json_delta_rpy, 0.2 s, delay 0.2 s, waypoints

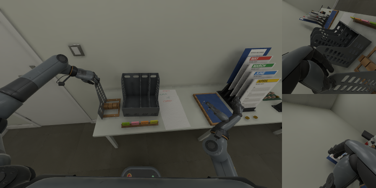R 412 -393 373, 99 3 15, -1 -95 30, 96, tips 17 -13 122, 29 106 123, 6 107 125, -18 107 121. L 643 345 288, 39 -4 -92, -6 100 -6, 14, tips 16 -32 124, 25 -63 124, 6 -62 125, -13 -41 66. Base. Head 1 48. Camera 128 1 743, 67 1 -74, 1 -100 0

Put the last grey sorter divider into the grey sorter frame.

{"right": {"position": {"x": 0.9, "y": -0.4, "z": 0.3}}, "left": {"position": {"x": 6.6, "y": -0.1, "z": -13.9}, "rotation": {"roll": 0.1, "pitch": -0.1, "yaw": 0.1}, "grip": 0.05, "thumb": {"thumb_x": 0.0, "thumb_y": -4.9, "thumb_z": 0.0}, "index": {"index_x": 0.0, "index_y": 4.0, "index_z": 0.0}, "middle": {"middle_x": 0.0, "middle_y": 6.0, "middle_z": 0.0}, "ring": {"ring_x": -0.2, "ring_y": 0.0, "ring_z": 0.1}}, "base": {"forward": -0.1, "left": 0.0, "turn_left": 0.0}}
